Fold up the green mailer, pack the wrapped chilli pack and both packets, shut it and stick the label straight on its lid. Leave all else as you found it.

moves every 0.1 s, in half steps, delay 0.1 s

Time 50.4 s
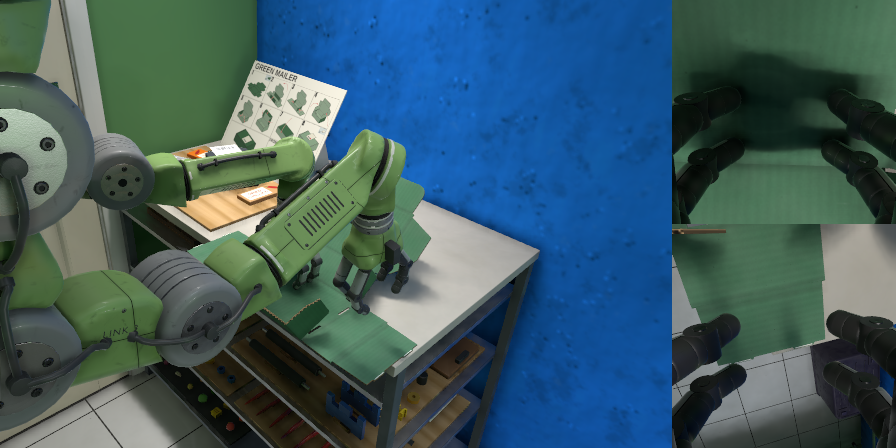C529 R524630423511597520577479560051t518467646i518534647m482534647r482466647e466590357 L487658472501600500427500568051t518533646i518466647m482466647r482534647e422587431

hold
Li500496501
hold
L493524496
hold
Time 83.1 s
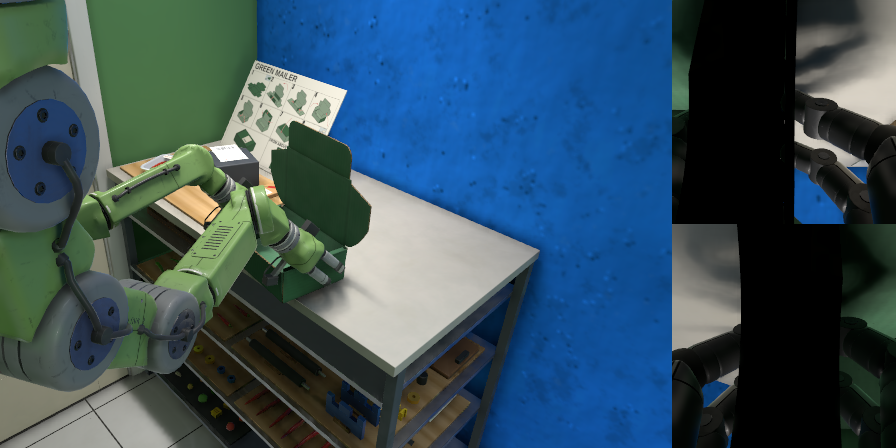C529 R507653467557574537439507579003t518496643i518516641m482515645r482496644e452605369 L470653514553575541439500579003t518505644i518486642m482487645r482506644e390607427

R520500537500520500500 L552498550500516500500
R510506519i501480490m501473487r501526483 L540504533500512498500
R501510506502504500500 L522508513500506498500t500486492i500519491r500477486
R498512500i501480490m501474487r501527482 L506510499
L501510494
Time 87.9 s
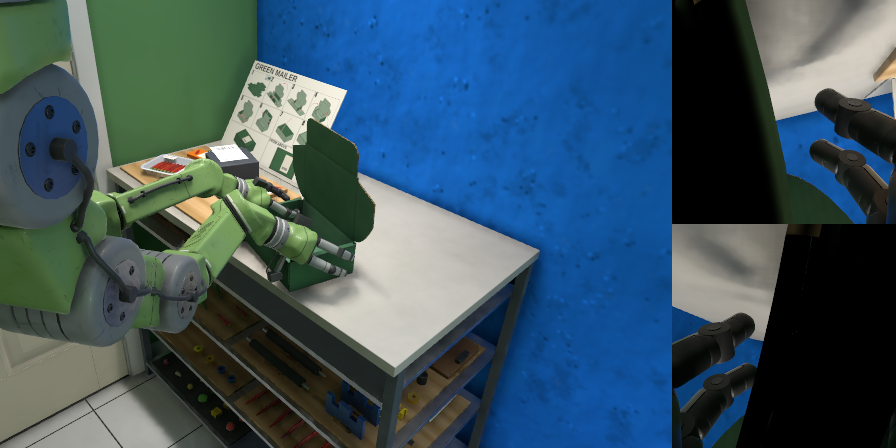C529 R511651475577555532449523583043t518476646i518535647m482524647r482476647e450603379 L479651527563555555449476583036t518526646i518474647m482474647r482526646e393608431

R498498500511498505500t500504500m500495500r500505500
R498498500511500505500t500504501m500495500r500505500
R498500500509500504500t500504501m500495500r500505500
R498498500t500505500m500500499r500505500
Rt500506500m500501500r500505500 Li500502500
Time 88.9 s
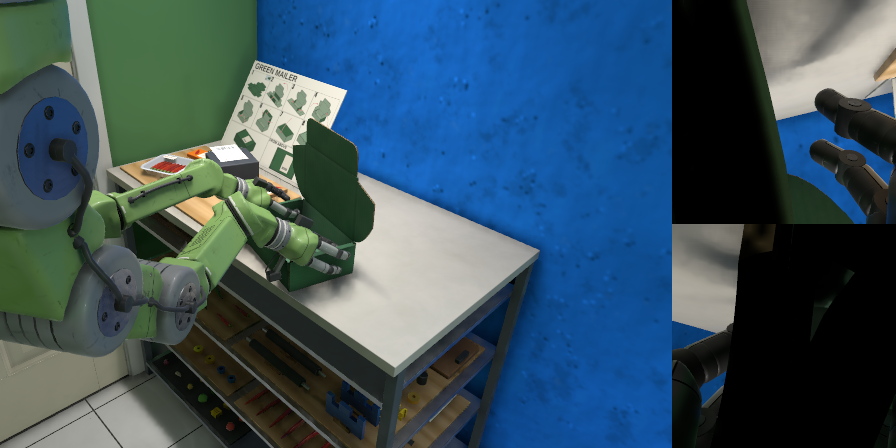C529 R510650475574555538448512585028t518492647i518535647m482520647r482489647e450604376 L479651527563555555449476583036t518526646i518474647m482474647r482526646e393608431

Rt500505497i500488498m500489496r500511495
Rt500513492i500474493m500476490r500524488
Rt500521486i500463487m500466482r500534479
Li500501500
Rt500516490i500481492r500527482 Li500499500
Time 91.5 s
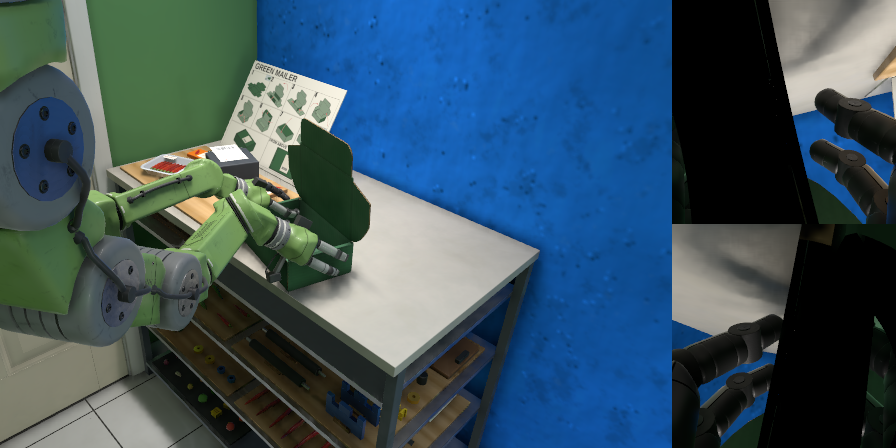C529 R510653475574558533446522581014t518492644i518523644m482519645r482489645e451602380 L479651526564554555449476583035t518526646i518474646m482474647r482526646e393608431

Rt501486502i500512502r500487501
Ri500503501m500502501r500494501
Rt500497501i500497501m500499501
R503520488i500496500 L500496500t500503500i500497500m500497500r500503500
R503498488t500499500i500496500 L496468499500498500500t500509500i500491500m500492500r500509500
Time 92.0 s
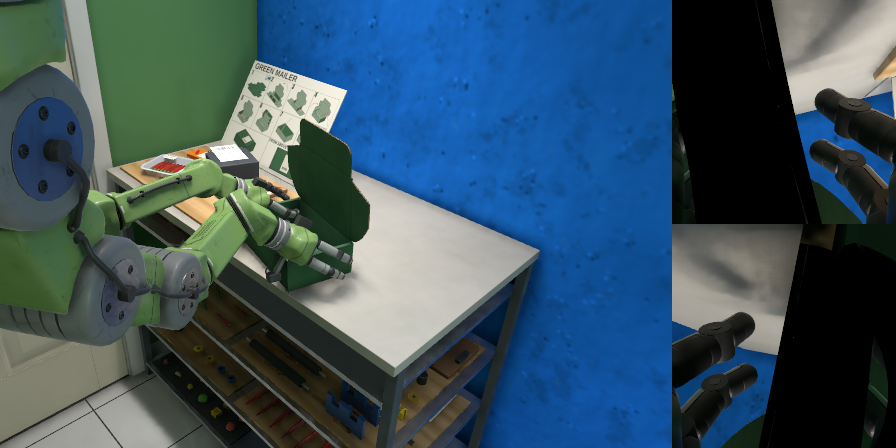C529 R510653475574559533446522581043t519475647i518534647m482527647r482474646e451602380 L479650526564554555449476583036t518526646i518474646m482474647r482526646e393608431

R502470490503502486500i500496500 L491438496t500514500i500486500m500486500r500514500
R499444494i500495500 L482414488t500516500i500483500m500483500r500517500
R495426493i500495500 L471408481500498500500t500517500i500482500m500482500r500518500
R487420487503500495500i500496500 L449434481492494500500t500517500i500482500m500482500r500518500
R484418480e494506482 L426468484483488502500t500513500i500486500m500486500r500514500
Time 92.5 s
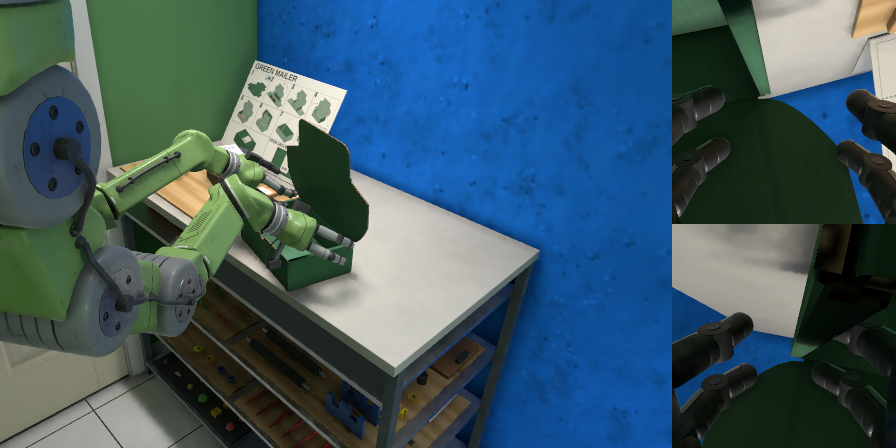C529 R510641474577555533448524582038t519474647i518528647m482526647r482474647e449603377 L474633524562555556447477582079t518548647i518453647m482453647r482547647e390608427

R502438453e498518463 L403486487474482505500
R525462424 L386490487470476506500
R544488393502500500500 L380492486470472506500
R555502369 L379496484470470506500e472500486
R560508359 L379496484470468508500e477500495
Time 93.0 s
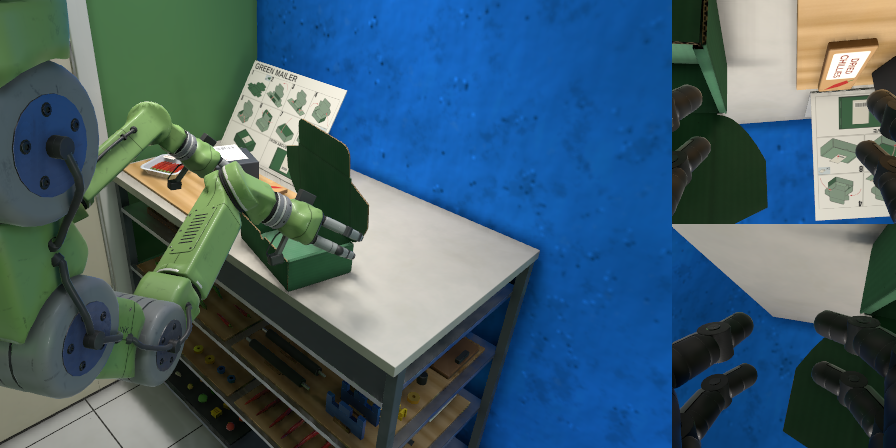C529 R514630455577554534447523582036t519474647i518526647m482526647r482474647e449608363 L445630521549570552432494573099t518558647i518442647m482442647r482558647e381607422

R558508359e495514439 L379498484470468508500e480492498
R559508361e476518403 L379498484470468508500
R558508367498500498500e468508411 L379502482470466508500e490490500
R556506385498502498500e481502455 L380504478471466510500e482486500
R549506408 L379504473471468510500
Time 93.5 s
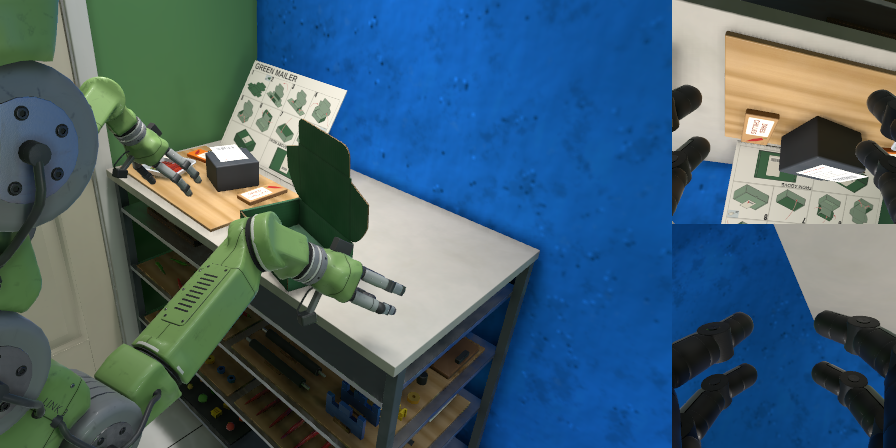C529 R530631419577555534447524581036t519474647i518526647m482526647r482474647e444613335 L413629516531585544413506550099t518558647i518442647m482442647r482558647e375606420

R528504447 L379506471471470510500
R511502480 L377506471473470512500
L377506473475468513500
L380506478477468513500
L395502483481470514500
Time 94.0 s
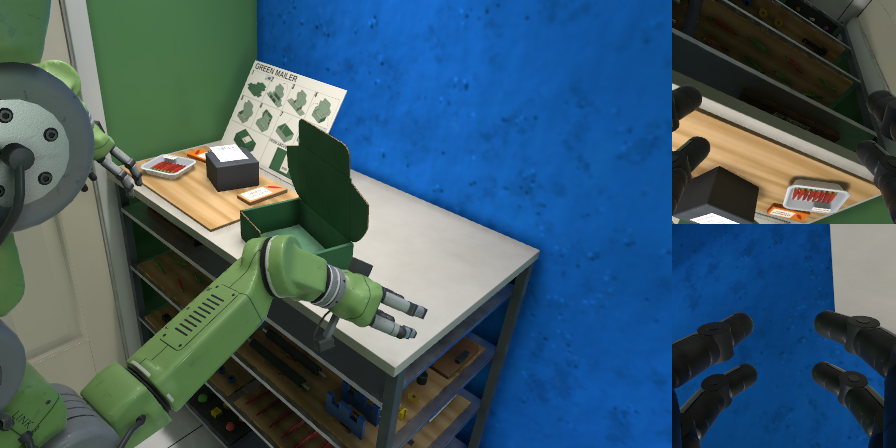C529 R535632410577554533448524582036t519474647i518526647m482526647r482474647e440614330 L380631509512595528403506522100t518558647i518442647m482442647r482558647e370601419

L414500489485474513500
L450500495492484508500
hold
L498498498
hold
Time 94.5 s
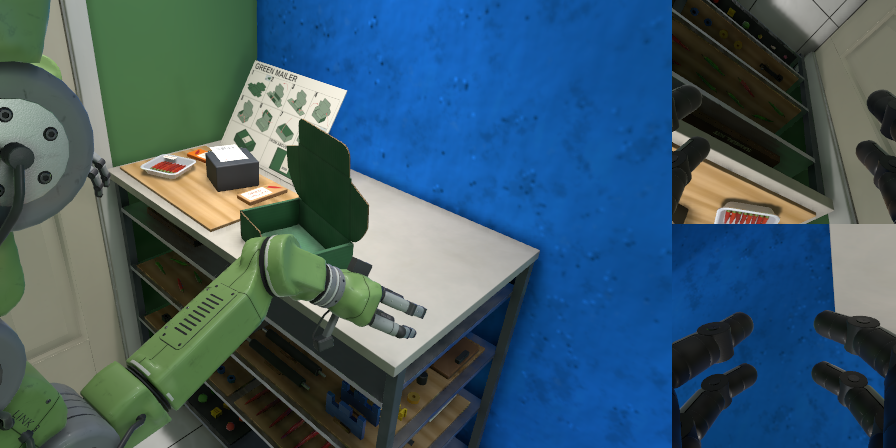C529 R535632410577554533448524582036t519474647i518526647m482526647r482474647e440614330 L365631507502598521400500507100t518558647i518442647m482442647r482558647e368598422

hold
hold
hold
R498498500
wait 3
B501502499
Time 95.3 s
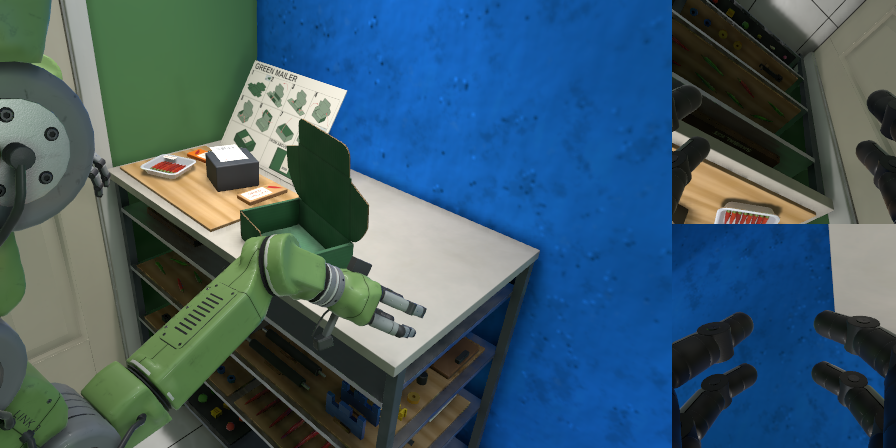C529 R535632410577554533448524582036t519474647i518526647m482526647r482474647e440614330 L365631507502598521400500507100t518558647i518442647m482442647r482558647e368598422

B504509495
B509519490
B514529485
B519538480
B522546476
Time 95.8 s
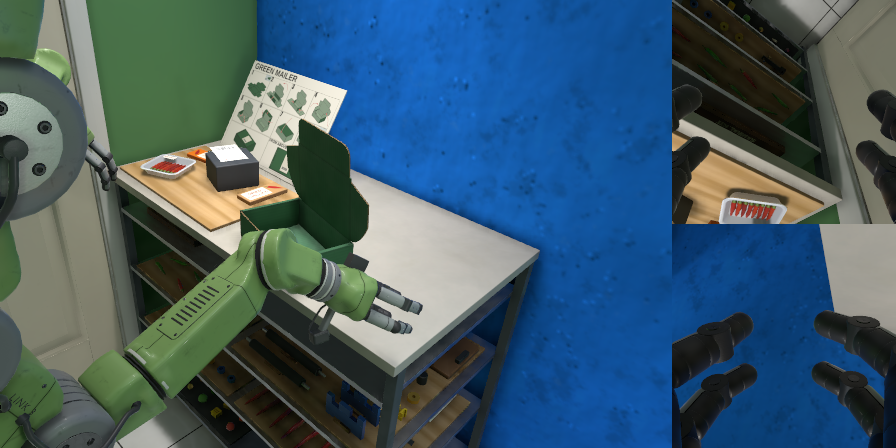C529 R534632414578554531451524584036t519474647i518526647m482526647r482474647e437614336 L367631516502598521401500510100t518558647i518442647m482442647r482558647e367598430

B525552473
B528556471
B529559469
B529559469
B529559469
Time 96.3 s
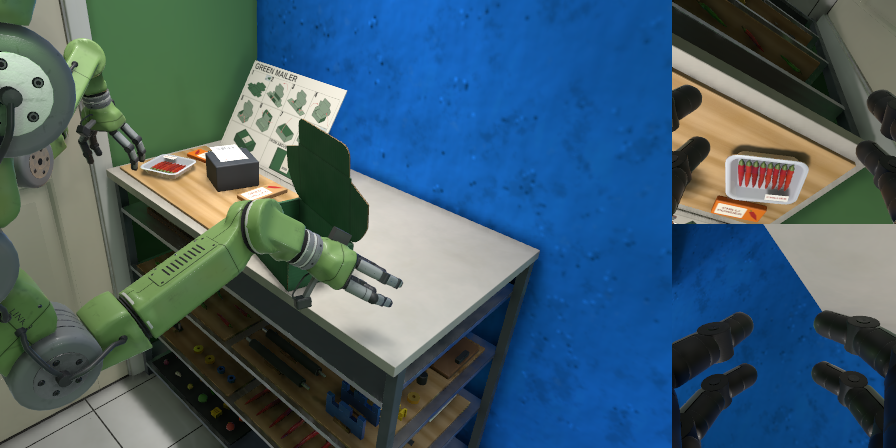C529 R528632430581554522460524588036t519474647i518526647m482526647r482474647e424614361 L373631549504598520402500521100t518558647i518442647m482442647r482558647e364598462

B528556471
B526552473
B523546476
B519539479
B515530484
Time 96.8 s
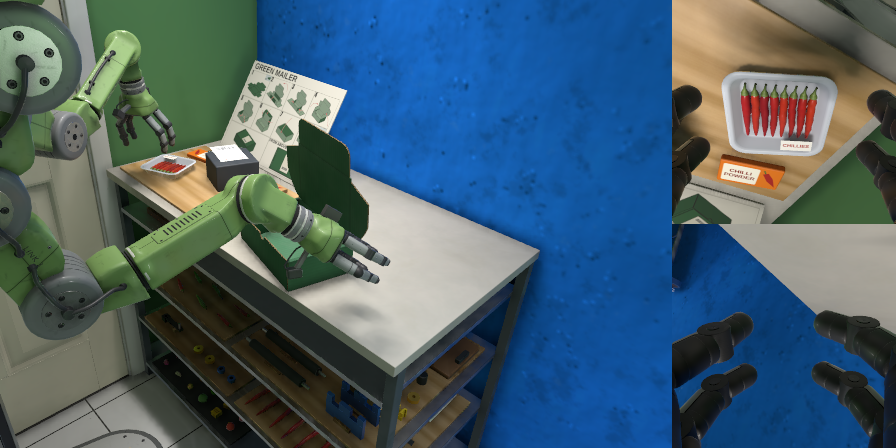C529 R525632446583554513469525592036t519474647i518526647m482526647r482474647e414614388 L383632580506598520405500530100t518558647i518442647m482442647r482558647e365598494

B510521489
B505511494
hold
hold
hold
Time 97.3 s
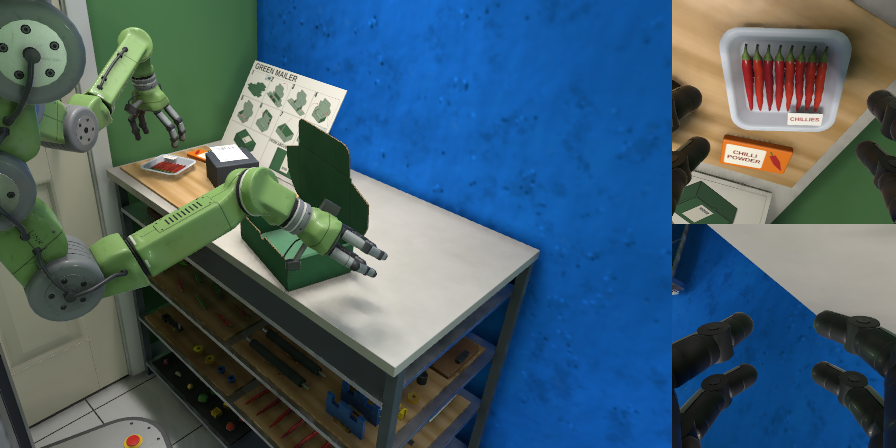C529 R524632449583554511472524593036t519474647i518526647m482526647r482474647e411614397 L386631588507598520406500533100t518558647i518442647m482442647r482558647e366598505

hold
hold
R500500502 L500502502
R498510498e500510500 L498510498e500510500
R499524496e500524500 L499522496e500524500
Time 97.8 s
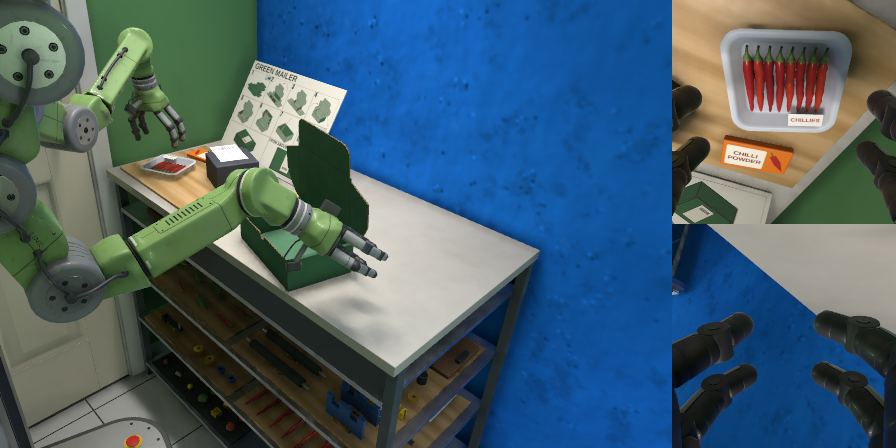C529 R524632449583554511472524593036t519474647i518526647m482526647r482474647e412614397 L386632588507598520406500533100t518558647i518442647m482442647r482558647e366598505

R499530496e500532500 L499526496e500532500
R498520498e500524500 L498520498e500524502
hold
hold
hold
